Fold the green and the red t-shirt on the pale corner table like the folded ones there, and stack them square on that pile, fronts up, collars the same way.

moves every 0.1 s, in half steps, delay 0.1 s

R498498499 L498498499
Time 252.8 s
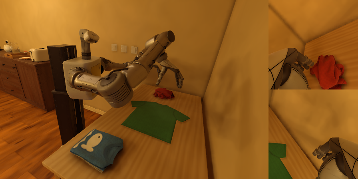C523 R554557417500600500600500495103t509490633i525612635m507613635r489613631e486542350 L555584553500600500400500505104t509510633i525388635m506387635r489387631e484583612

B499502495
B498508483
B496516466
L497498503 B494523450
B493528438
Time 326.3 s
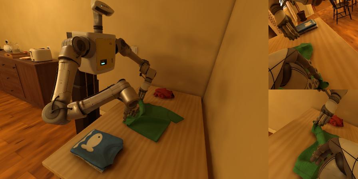C523 R499615413478597511547501588059t512513634i525588635m507589635r488589631e418588372 L519618488483598508529497596000t519450631i527438636m505442634r488446631e531570595

L468518503495494491500t504467480
L466522503498494492500t504467480
L466526503498494492500t504467480
L466526503498494492500t504467480
L468526503496496493500t504467480
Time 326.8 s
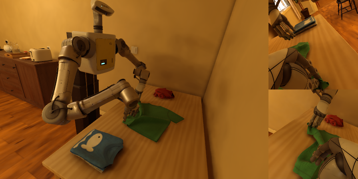C523 R499615413478597511547501588059t512513634i525588635m507589635r488589631e418588372 L512624489490599505523498597000t519450631i527438636m505442634r488446631e521578598

L469526502496496493500t504467480
L473526501497494490500t504467480
L476522503497494490500t504467480
L480518501498494492500t504467480
L486510502496494493500t504467480
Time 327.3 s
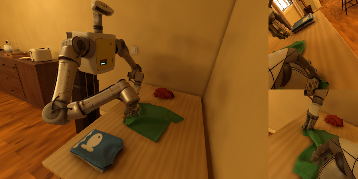C523 R499615413478597511547501588059t512513634i525588635m507589635r488589631e418588372 L505631489497600502519499598000t519450631i527438636m505442634r488446631e510586600

L490506501496496495500t504469482i494526488
L494502502499498496500t501483492i496517493m501505498r500497500
Lt499503500i498505498m501498500r500493500
Lt498511503i499500499m501496501r500492500
Lt498513503i498500499m501495501
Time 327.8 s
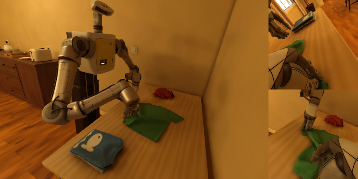C523 R499615413478597511547501588059t512513634i525588635m507589635r488589631e418588372 L504632489500600500516500599000t518452632i526438636m506441634r488442631e506587600

Lt498511503m501496501
Lt499506501i499498500m500496501r500497500
Lt499503500i500496500m500496500r500496500
Li500497500
Lm500499500
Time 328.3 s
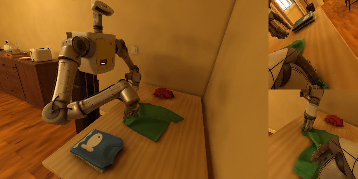C523 R499615413478597511547501588059t512513634i525588635m507589635r488589631e418588372 L504632489500600500516500599013t516464635i525435635m507435635r488435631e506587600

Lt500501500i500498500m500499500r500498500
Lt499504500i500496500m500497500r500496500
hold
hold
Lm500499500
hold
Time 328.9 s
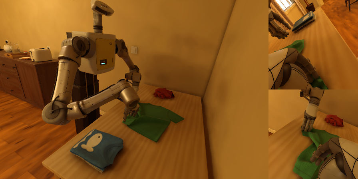C523 R499615413478597511547501588059t512513634i525588635m507589635r488589631e418588372 L504632489500600500516500599022t515468635i525431635m507431635r488430631e506587600

Lt500502500i500498500m500497500r501498500
Lt499503500i500496500m500496500r501496500
hold
Lr500498500
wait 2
Lt500503499i500498500m500498500r500498500
Lt499504499i500497500m500496500r500496500
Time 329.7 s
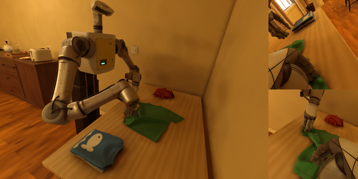C523 R499615413478597511547501588059t512513634i525588635m507589635r488589631e418588372 L504632489500600500516500599029t515472634i525426635m507427635r489426631e506587600

Lr500497500
Lt500502500m500498500
Lt500503500i500497500m500498500r500498500
Lt499504500i500496500m500496500r500496500
hold
Lm500498500
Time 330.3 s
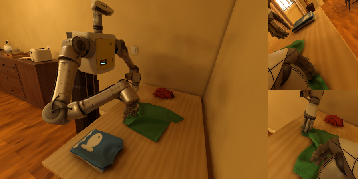C523 R499615413478597511547501588059t512513634i525588635m507589635r488589631e418588372 L504632489500600500516500599041t514477634i525421635m507421635r489421631e506587600

hold
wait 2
L504490499500502500500i500499500m500499500r500499500
L510480497501504502500t500501500
L515476496501506504500i500499500r500499500
L520478497501506504500t500502500i500499500m500499500r500499500
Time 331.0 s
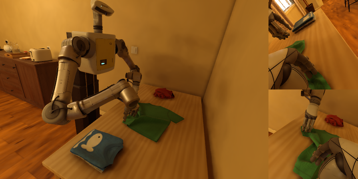C523 R499615413478597511547501588059t512513634i525588635m507589635r488589631e418588372 L505630489499600501518500598044t514479634i525419635m507419635r489418631e511585599

L524478496501506504500i500499500r500499500
L526478497501506504500t500502500i500498500m500498500r500498500
L530480496501506504500
L532482495501506504500
L534484495501508502500
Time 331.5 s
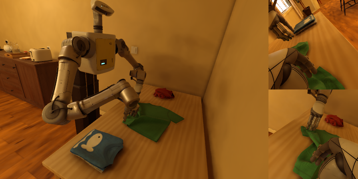C523 R499615413478597511547501588059t512513634i525588635m507589635r488589631e418588372 L512625487496600502523499597048t513481634i525417635m507417635r489416631e521579597

L536484494500510500500
L540484495499512498500
L546484495499512498500
L551486496498512499500
L555486495498512499500
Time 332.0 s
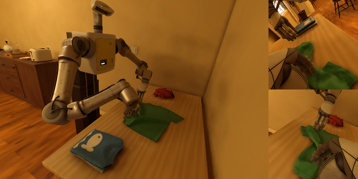C523 R499615413478597510547501588059t512513634i525588635m507589635r488589631e418588372 L523621486496600502533499595048t513481634i525417635m507417635r489416631e531570595

L559486496499512498500
L563486495499512498500
L567486496499512498500
L572486497499512498500
L576488496499510498500
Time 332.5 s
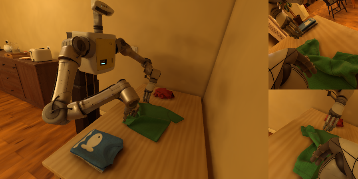C523 R499615413478597510547501588059t512513634i525588635m507589635r488589631e418588372 L539618484498600501543500590048t513481634i525417635m507417635r489416631e540561590

L580488497499510498500
L584490496499512498500
L586490497499512498500
L590490496499512498500
L594490495499512498500
